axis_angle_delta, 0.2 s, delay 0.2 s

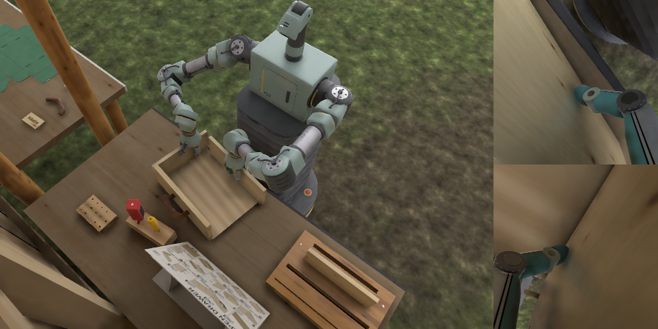R 374 -233 808, 1 1 -100, -16 -99 -1, 8, tips 0 -16 145, 5 9 141, -5 8 141. L 328 -11 816, -2 0 -100, -99 15 2, 22, tips 0 6 143, 16 -19 151, -17 -19 151. Base. Camera 914 486 2141, -41 -31 -86, -63 78 2

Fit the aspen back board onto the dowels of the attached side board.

right position: -0.2 -0.1 -1.5; rotation: -0.61 0.77 -0.17 0.7; gripper: 4.6; thumb: 0.0 4.1 -3.6; index: -3.4 -2.5 -4.5; middle: 3.5 -2.5 -4.5
left position: -0.2 -1.0 0.0; rotation: 0.33 -0.86 0.38 0.1; gripper: 1.9; thumb: 0.0 -2.7 -2.2; index: -0.1 1.9 -0.3; middle: 0.1 1.8 -0.3
base: 0.0 0.0 0.0
